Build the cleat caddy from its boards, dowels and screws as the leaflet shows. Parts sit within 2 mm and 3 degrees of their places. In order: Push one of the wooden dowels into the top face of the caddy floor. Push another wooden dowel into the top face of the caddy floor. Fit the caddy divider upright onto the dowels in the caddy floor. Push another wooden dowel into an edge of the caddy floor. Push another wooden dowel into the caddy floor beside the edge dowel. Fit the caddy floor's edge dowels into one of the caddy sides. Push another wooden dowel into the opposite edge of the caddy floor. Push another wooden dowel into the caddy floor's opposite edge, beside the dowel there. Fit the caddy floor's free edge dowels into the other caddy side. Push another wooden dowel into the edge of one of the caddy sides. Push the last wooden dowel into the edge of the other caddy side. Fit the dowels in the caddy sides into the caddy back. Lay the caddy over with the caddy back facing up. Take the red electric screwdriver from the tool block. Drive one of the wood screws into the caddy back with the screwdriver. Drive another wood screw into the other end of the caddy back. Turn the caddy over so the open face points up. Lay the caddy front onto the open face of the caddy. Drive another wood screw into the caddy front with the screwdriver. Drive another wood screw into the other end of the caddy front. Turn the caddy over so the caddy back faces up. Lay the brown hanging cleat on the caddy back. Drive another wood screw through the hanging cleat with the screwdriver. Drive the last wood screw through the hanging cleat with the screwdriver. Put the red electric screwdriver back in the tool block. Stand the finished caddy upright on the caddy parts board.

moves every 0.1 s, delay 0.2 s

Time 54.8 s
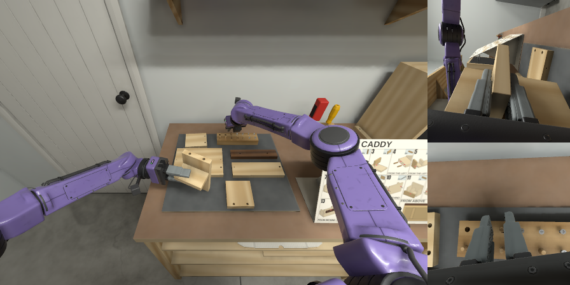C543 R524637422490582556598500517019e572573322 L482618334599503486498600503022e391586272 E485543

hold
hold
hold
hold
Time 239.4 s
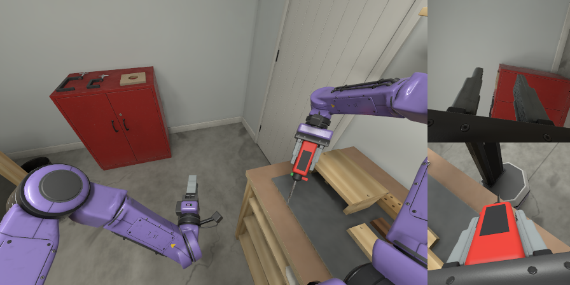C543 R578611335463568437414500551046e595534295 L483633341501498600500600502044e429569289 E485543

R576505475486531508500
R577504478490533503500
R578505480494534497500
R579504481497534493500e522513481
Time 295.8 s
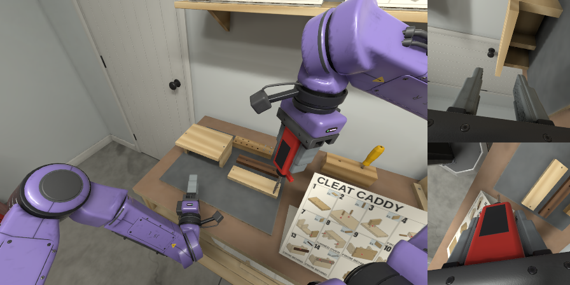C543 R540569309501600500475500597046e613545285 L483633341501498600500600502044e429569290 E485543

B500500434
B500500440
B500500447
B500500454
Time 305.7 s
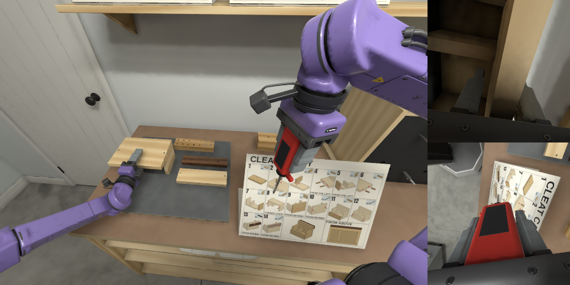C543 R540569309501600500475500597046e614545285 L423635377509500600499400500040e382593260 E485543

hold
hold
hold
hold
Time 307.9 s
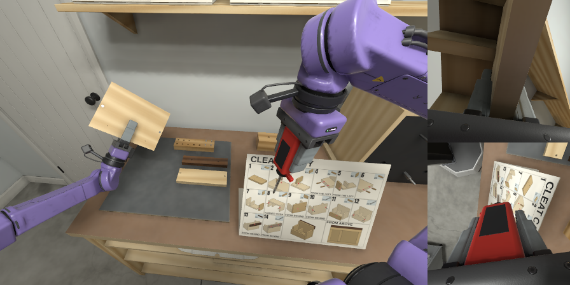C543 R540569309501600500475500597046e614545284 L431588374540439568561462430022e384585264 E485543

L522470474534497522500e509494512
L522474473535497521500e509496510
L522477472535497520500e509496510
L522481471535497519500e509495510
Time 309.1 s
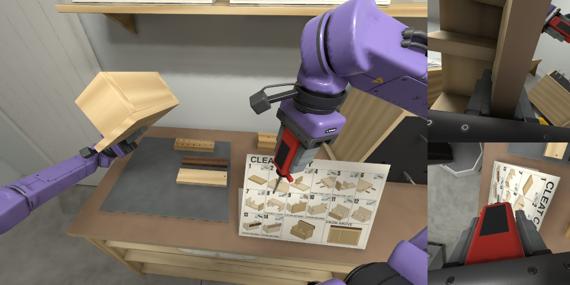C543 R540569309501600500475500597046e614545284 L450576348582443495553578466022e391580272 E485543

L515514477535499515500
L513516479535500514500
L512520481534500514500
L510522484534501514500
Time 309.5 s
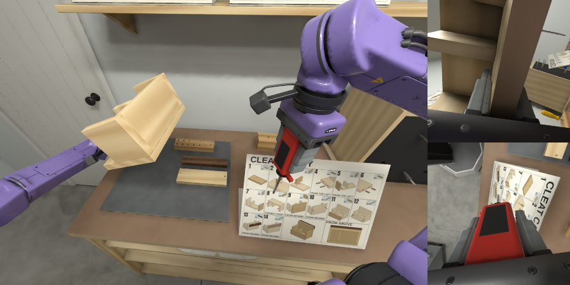C543 R540569309501600500475500597046e614545284 L454581341591465477537593502022e393576274 E485543

L508525486534502514500e505483503
L506527489533503514500
L504529492532503515500
L501530495532504515500
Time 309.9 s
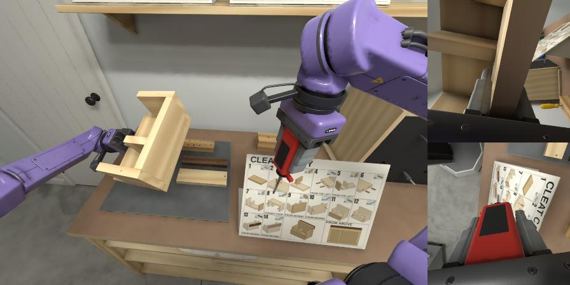C543 R540569309501600500475500597046e614545284 L457589337594492466521590539022e394571275 E485543

L498531498532505515500
L495532501531506516500
L494532504530506516500
L491533507528507517500
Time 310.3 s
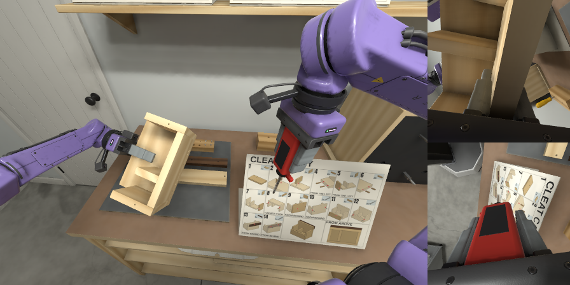C543 R540569309501600500475500597046e614545284 L457602337590528465507569572022e396565275 E485543

L488532510527507517500
L485531513526508519500
L482530515525508520500
L479528517524509521500
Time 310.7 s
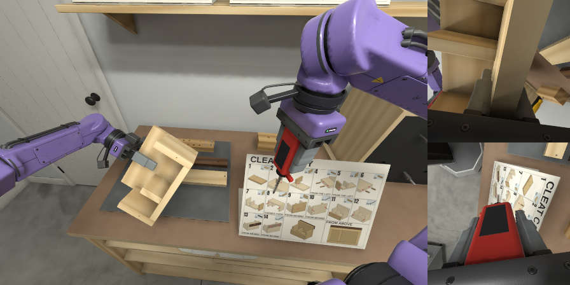C543 R540569309501600500475500597046e614545284 L454612340580553471502545589022e397561275 E485543

L475527519522509522500
L472524520520510523500
L469521521519510524500
L467518521517510525500
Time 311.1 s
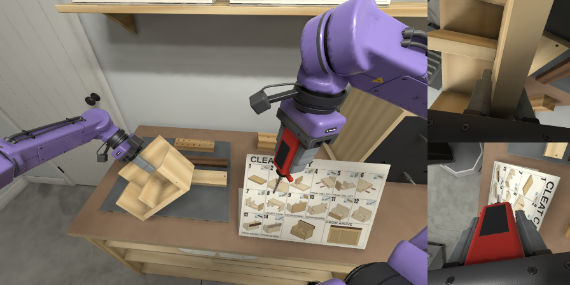C543 R540569309501600500475500597046e614545284 L447622346560578483504519598022e400556276 E485543

L466515521515510526500
L464511519512510527500
L464507518510510528500
L469503514508509528500
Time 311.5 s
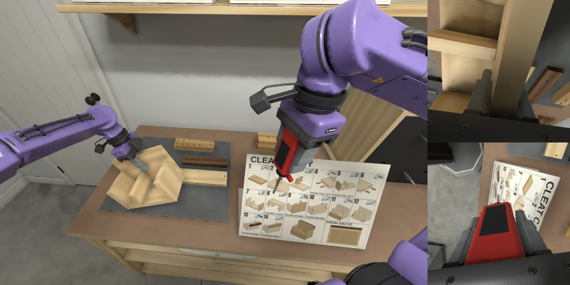C543 R540569309501600500475500597046e614545284 L436628354533594494513502599022e405552277 E485543

L477502510505508527500
L487509505502506519500
L495519501500503511500
L499524499
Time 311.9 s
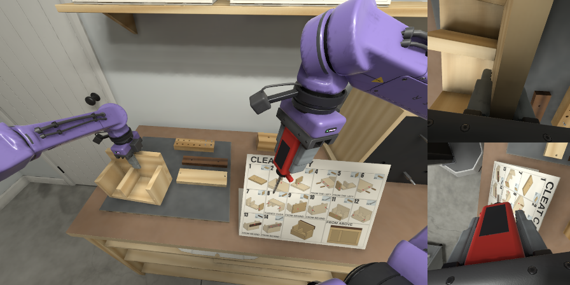C543 R540569309501600500475500597046e614545284 L428632358503600501523499597022e412549279 E485543

L500524498
L500515498
L500506498
hold
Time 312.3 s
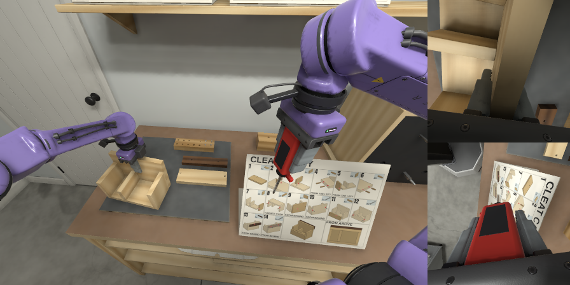C543 R540569309501600500475500597046e614545284 L428639358501600501524499597022e413552281 E485543

L501496498499500501500
hold
L500496498
hold
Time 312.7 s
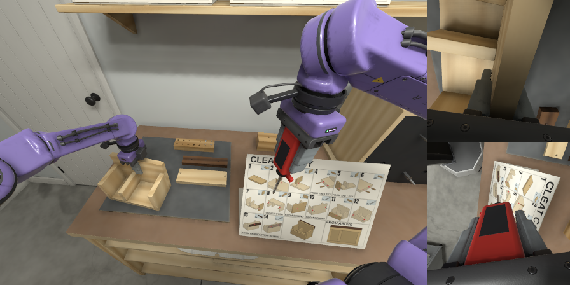C543 R540569309501600500475500597046e614545284 L428640358500600501524499597022e413553281 E485543

hold
R501498497 L500496497
hold
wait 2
L501496498
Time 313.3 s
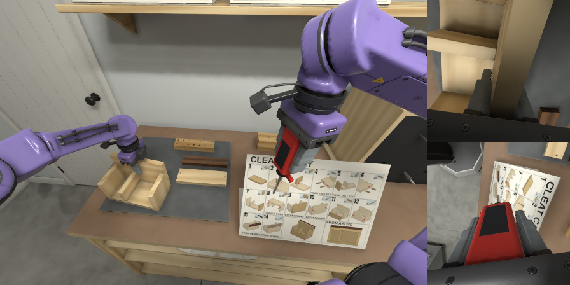C543 R540569309501600500475500597046e614545284 L428640358500600501524499597022e413552281 E485543

hold
hold
L500497498498500500500
L500499499
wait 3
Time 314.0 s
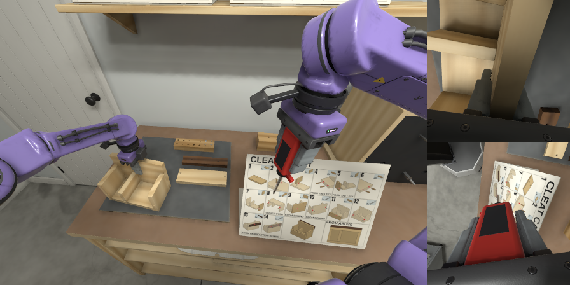C543 R540569309501600500475500597046e614545284 L428640358501600500524500597022e414553282 E485543

L500496499
hold
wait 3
L501499498500500500518
hold
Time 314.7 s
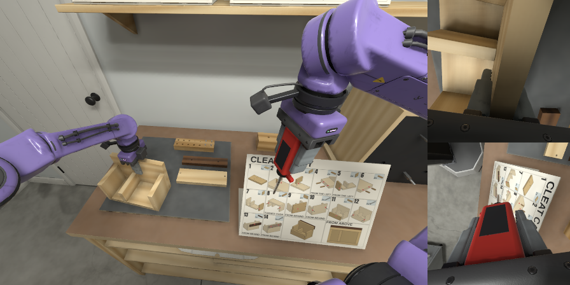C543 R540569309501600500475500597046e614545284 L428640358501600500524500597022e414553282 E485543

hold
hold
hold
hold
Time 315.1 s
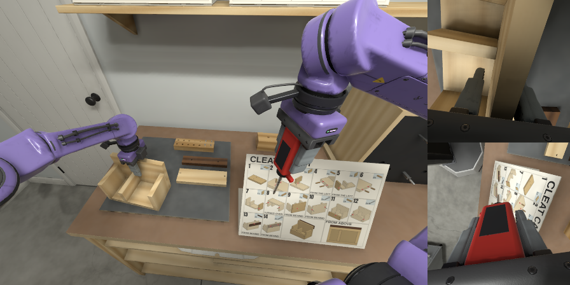C543 R540569309501600500475500597046e614545285 L428640358501600500524500597040e413553282 E485543

L500496499
L500484499
L500468499
L499449499
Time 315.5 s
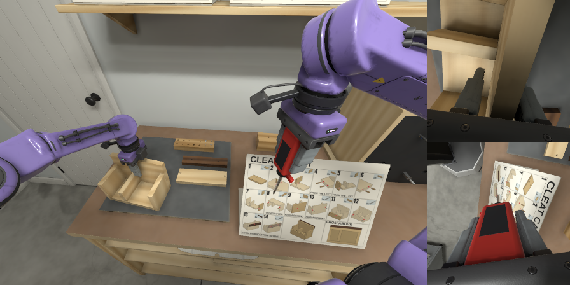C543 R540569309501600500475500597046e614545284 L428640358501600499524500597040e413553282 E485543

L498440496499505499500
L496445490499519495500
L493459483499534491500
L491477478503546488500
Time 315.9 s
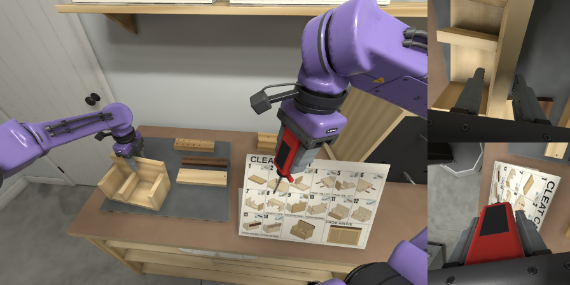C543 R540569309501600500475500597046e614545284 L427623357502600499529500596040e412545278 E485543

L489491477509551488500
L488502477516551489500e444509463
L488509477522549492500e442514457
L488515478527545496500e443519452
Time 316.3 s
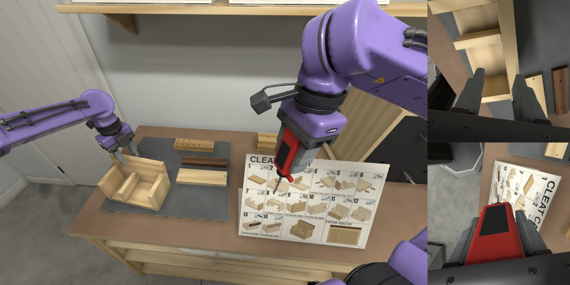C543 R540569309501600500475500597046e614545284 L424618351514599502572488569040e399545269 E485543

L488519480531542501500e448523449
L488523484533538506500
L489525487535534510500
L490527490533529514500
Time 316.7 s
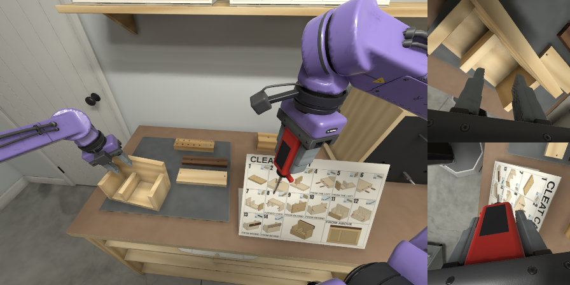C543 R540569309501600500475500597046e614545284 L420623344522595524594473521040e382551254 E485543

L492527492531525516500
L494524495526519517500
L496522497520515515500
L498522500513510511500
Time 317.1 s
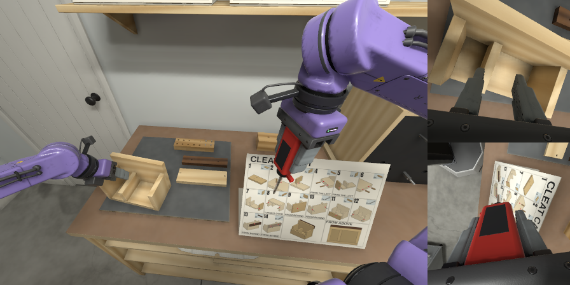C543 R540569309501600500475500597046e614545284 L417631342519586547598485488040e374558242 E485543

L499521502508506506500
L499515502
L499508501502501501500
hold
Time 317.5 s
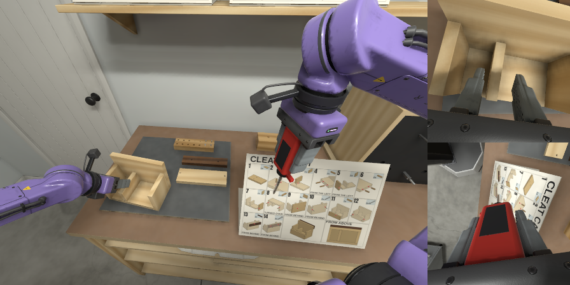C543 R540569309501600500475500597046e614545284 L416638342515580558597499476040e372560242 E485543

hold
hold
hold
hold
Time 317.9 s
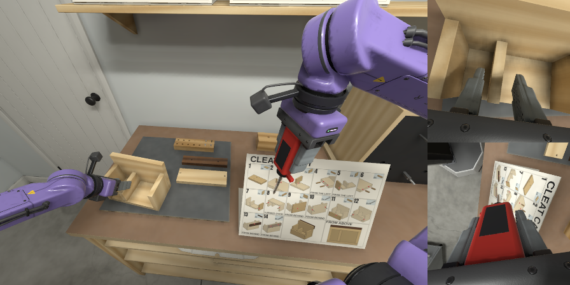C543 R540569309501600500475500597046e614545284 L416639342515580558597500476040e372561242 E485543

L500500501
R500499501 L500500502
hold
hold
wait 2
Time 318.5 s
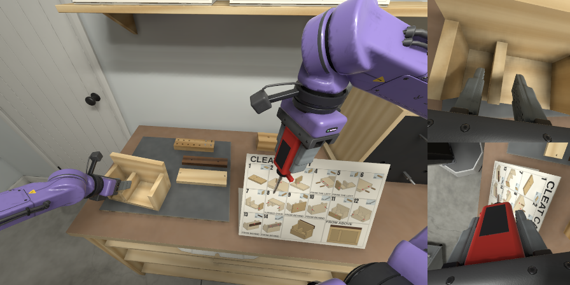C543 R540569309501600500475500597046e614545284 L416639343515580558597500476040e373561242 E485543

L500508505500499501500e502506509
L501516512
L503524517
L504526519
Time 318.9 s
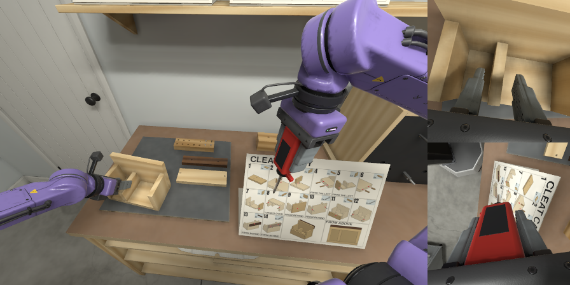C543 R540569310501600500475500597046e614545285 L416641344514580558597500476040e373562245 E485543

L504526519
L504525518
L504520514
R499499499 L503514510
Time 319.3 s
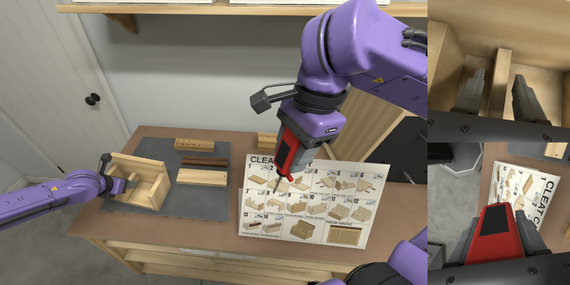C543 R540569309501600500475500597046e614545284 L417650350514580558597500476040e376564253 E485543

L502508506
hold
hold
hold
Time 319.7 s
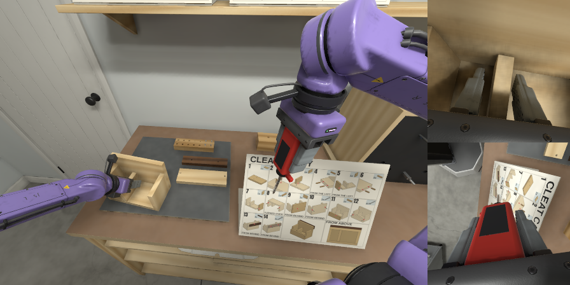C543 R540569309501600500475500597046e614545284 L418653353514580558597500476040e378566256 E485543

hold
L500499500500500500460
hold
hold
hold
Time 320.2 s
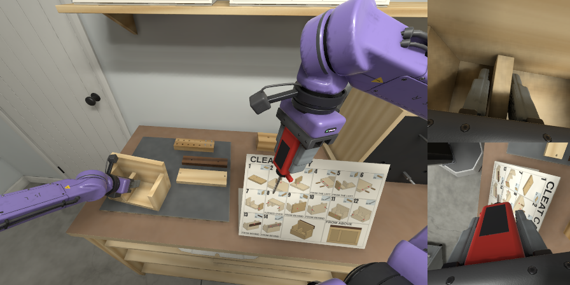C543 R540569309501600500475500597046e614545285 L418653353514580558597500476022e378566256 E485543

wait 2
L499485500
L500471500500498499500e497489491
L502457502500489492500
R501498498 L506452504499477483500
L508455505499465474500
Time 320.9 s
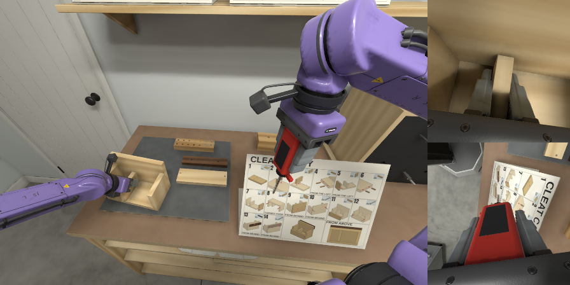C543 R540569309501600500475500597046e614545284 L418650352513580558597500477022e378563254 E485543

L509465507499458468500
L510475509499455464500e499502499
L510484509499454462500
L510488509499454460500
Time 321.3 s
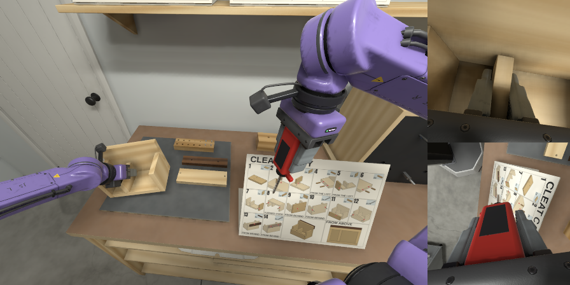C543 R540569309501600500475500597046e614545284 L420637355511578562593469521022e378560253 E485543

L510490508500455459500
L511492509500456458500
L511495509500456458500e498517503
L511497509499457457500e498520503
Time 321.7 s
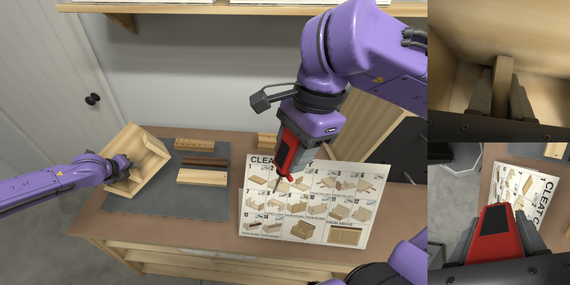C543 R540569309501600500475500597046e614545284 L423635358512575566556441557022e378563254 E485543

L511499509499458456500e498523503
L511501509499459455500e498523502
L511503509499460455500e499525503
L511505508498461455500e500528504
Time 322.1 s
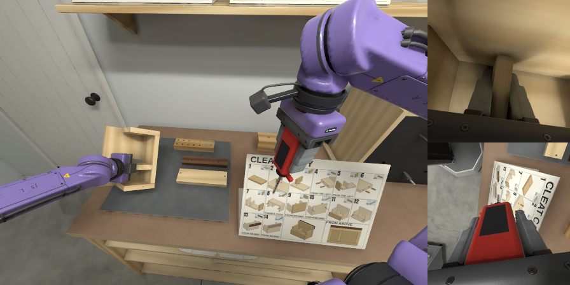C543 R540569309501600500475500597046e614545284 L426635362514570570491430571022e378569255 E485543

L511507508497462454500
L510510508497463453500
L509514508497464454500
L509520506496469459500
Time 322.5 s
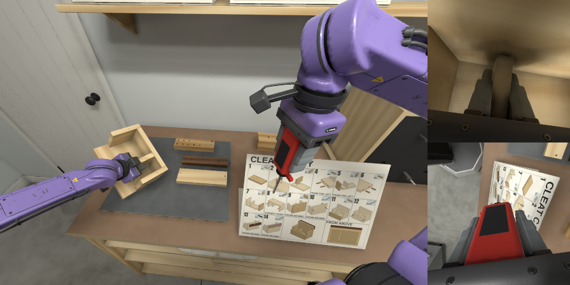C543 R540569309501600500475500597046e614545284 L430638365516565574431454556022e378578256 E485543

L508526505497475466500
L506529503498484478500
L503529500
L502520498500497497500
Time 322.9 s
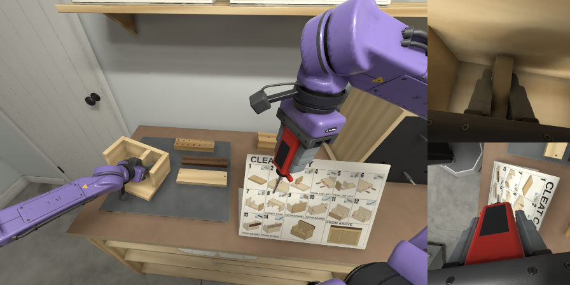C543 R540569309501600500475500597046e614545284 L432646368519561577404498526022e379588257 E485543

hold
hold
hold
hold
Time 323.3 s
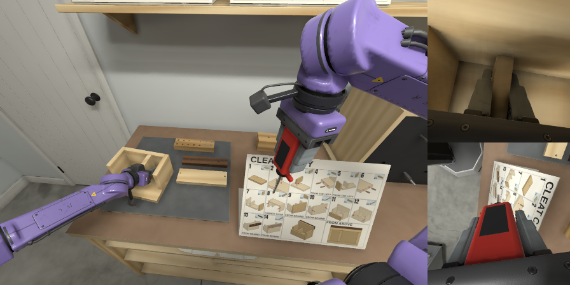C543 R540569309501600500475500597046e614545284 L433652368519560577403501524022e380592258 E485543

hold
hold
hold
R501498497
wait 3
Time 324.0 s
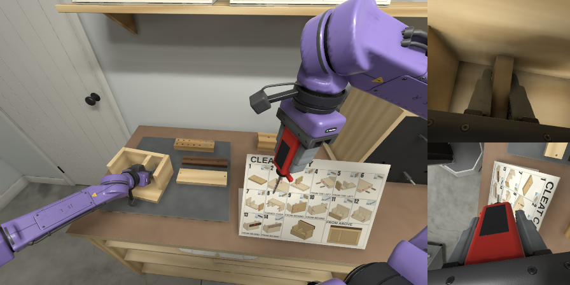C543 R540569309501600500475500597046e614545284 L433652368519560577403501524022e380592258 E485543

R501499498
hold
hold
L500498499501500501500
L500499499502500502500
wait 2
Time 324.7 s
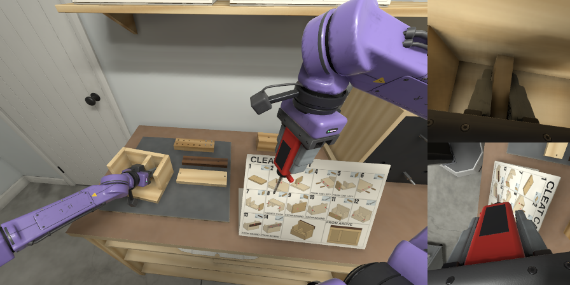C543 R540569309501600500475500597046e614545284 L433652368519560578403500524022e380592258 E485543

L500498499
hold
hold
L500497498500500501500
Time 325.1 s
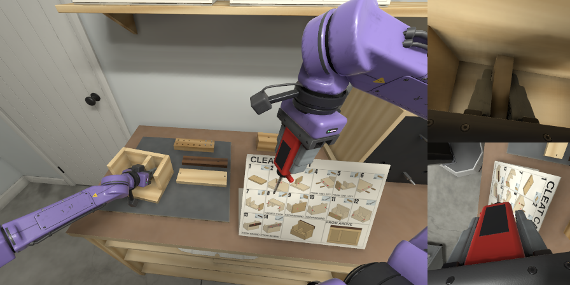C543 R540569309501600500475500597046e614545284 L433652368519560578403500524022e380592258 E485543

hold
hold
hold
hold
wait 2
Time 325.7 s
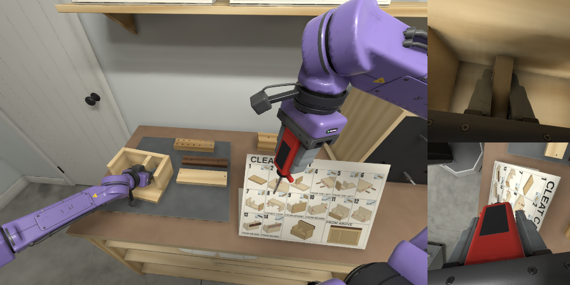C543 R540569309501600500475500597046e614545284 L433652368519560578403500524022e380592257 E485543

hold
hold
hold
hold
hold
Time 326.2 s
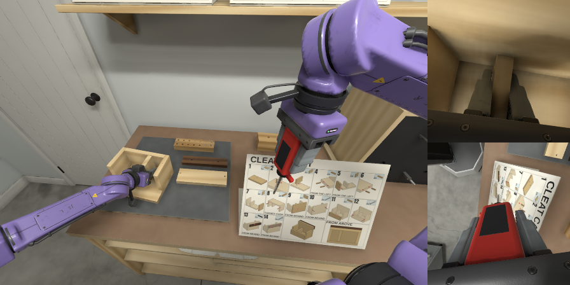C543 R540569309501600500475500597046e614545284 L433652368519560578403500524022e380592258 E485543

L500499499500500500518
hold
hold
hold
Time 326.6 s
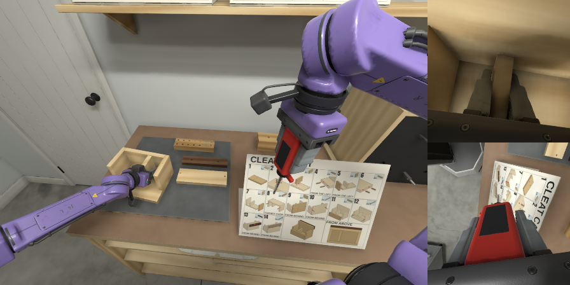C543 R540569309501600500475500597046e614545284 L433652368519560578403500524040e380592258 E485543

hold
hold
L500499498
L498492490501500500500
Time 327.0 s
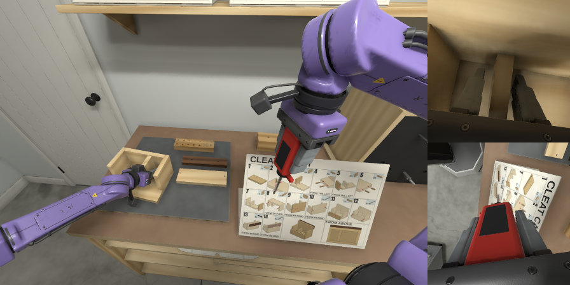C543 R540569309501600500475500597046e614545284 L433652368519560578403500524040e380592258 E485543

L494483479
L487470469
L481458463499499499500
L476453470494496495500
